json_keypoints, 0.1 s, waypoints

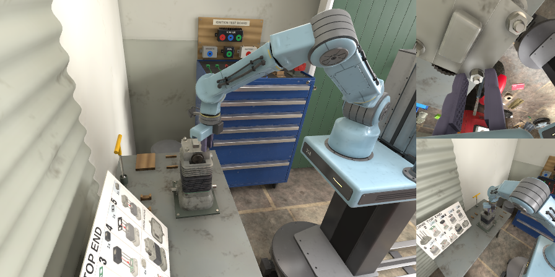R 594 -24 251, 0 0 -100, -72 -70 1, 21. Camera 746 663 691, -18 -84 -51, -98 18 5
{"arm": {"points": [594.8, -23.2, 370.7, 609.1, -9.3, 250.6, 579.6, -38.0, 250.8]}}

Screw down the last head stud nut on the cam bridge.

{"arm": {"points": [596.5, -25.2, 370.3, 606.6, -7.0, 250.3, 585.7, -42.4, 250.2]}}
